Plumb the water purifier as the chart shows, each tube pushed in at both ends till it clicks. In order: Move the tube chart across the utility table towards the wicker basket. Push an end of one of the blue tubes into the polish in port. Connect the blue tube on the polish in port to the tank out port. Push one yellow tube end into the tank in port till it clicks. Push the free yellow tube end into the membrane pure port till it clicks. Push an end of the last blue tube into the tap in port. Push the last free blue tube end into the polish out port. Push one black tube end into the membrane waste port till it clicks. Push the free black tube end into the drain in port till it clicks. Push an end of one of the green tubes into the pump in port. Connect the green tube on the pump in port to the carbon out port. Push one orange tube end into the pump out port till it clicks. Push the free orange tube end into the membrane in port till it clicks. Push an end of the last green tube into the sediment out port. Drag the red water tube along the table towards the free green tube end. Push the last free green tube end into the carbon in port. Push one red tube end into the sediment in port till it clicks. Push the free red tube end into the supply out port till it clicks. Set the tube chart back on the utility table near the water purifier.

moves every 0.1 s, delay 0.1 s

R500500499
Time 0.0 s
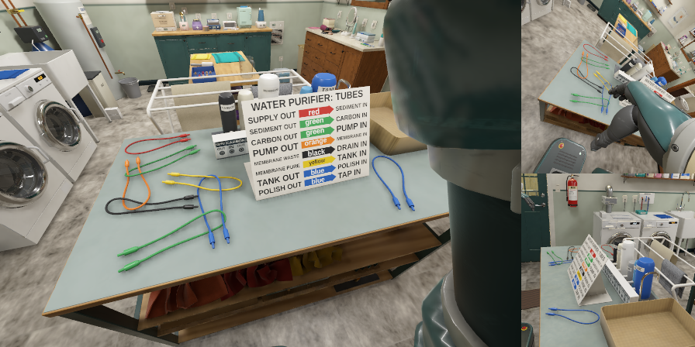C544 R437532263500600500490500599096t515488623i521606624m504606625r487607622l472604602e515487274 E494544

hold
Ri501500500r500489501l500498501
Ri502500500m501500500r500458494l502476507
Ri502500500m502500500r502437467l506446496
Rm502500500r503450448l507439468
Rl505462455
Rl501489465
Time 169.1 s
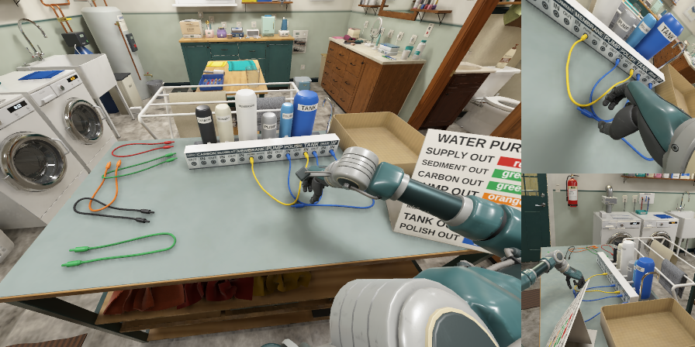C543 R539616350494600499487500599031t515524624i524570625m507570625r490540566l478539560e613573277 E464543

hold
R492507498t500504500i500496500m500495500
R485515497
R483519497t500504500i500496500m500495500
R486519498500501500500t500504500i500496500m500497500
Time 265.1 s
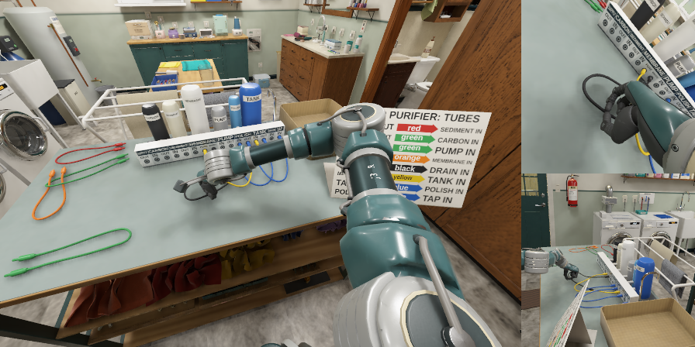C543 R456628356500600500446500584000t519538608i521553609m507545563r490543556l478542551e550555339 E464543

R497493467500514500500
R496494467501514500500
R494495467500514500500
R492497467500514499500
R491498467500514499500
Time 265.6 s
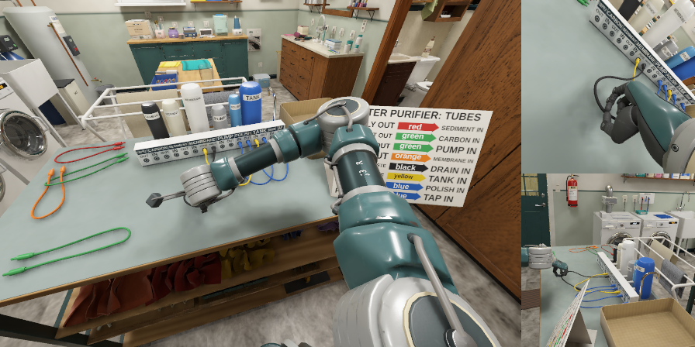C543 R454625341499600500467500594000t518538607i521553609m507545563r490543556l478542551e539553341 E464543

R490499468500514500500
R489502468500514500500
R488506468500513499500
R488509467499511499500
R488512466499510500500i500486492
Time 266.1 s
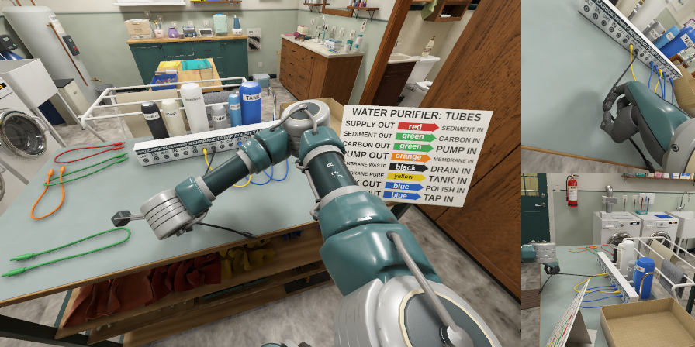C543 R449626326500600501492499600000t520542606i521560612m507545563r490543556l478542551e520556339 E464543

R489512467499508500500i500481489
R493507483i499490493
R498504496
R501502501500500500500
hold
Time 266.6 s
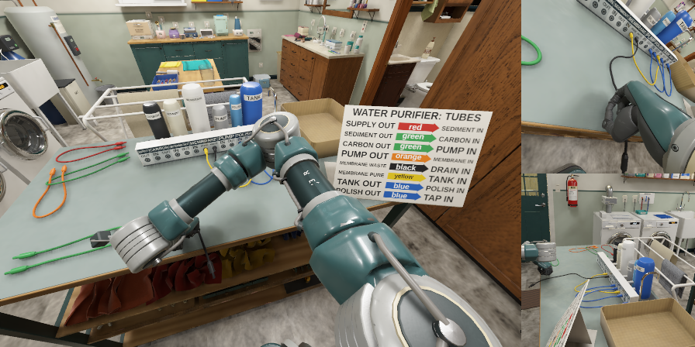C543 R446630317500600500502500600000t517543604i519552608m507545563r490543556l478542551e511560339 E464543

hold
hold
Rt501500500i501495497m500501498r500501498l500501499
Rt500498500i500497498m500500501r500500501l501500500
Ri501498498m500499503r500499502l501499502
Rm500499504r500499504l501499503
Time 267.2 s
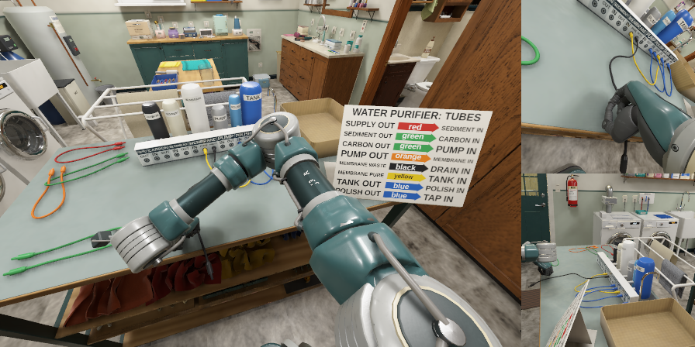C543 R446630317500600500502500600000t517541604i519552608m507545563r490543556l478542551e511560339 E464543

Rt500500501m500499504l500499503
hold
Rr500499501
R501500499
hold
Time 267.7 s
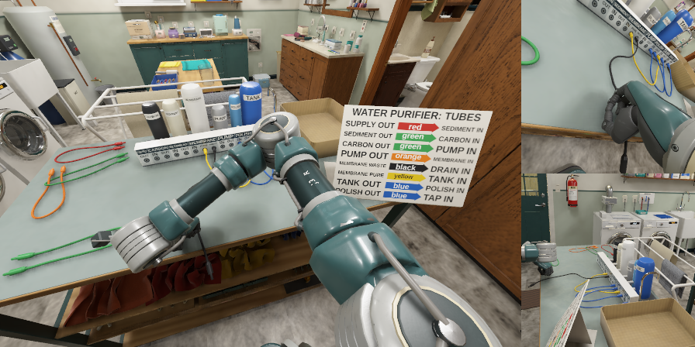C543 R446630317500600500502500600000t517541605i520552608m507544567r490541560l478540554e511560339 E464543

R500500499
hold
Ri500498499m500500501
R500491499
R501476498e502478500
R502470498500507499500e495462497
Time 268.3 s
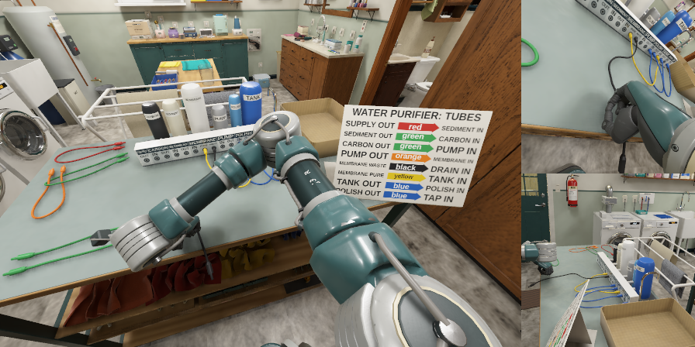C543 R447624317500600500502500600000t517541605i519552608m507544568r490541560l478540554e512556338 E464543

R502479497500518498500e482460491
R500489497499527497500t500501500i500497498r500500501e473465486
R501494498499530497500e474466484
R502494499499530497500e478473485
R503494498498530497500e482479486
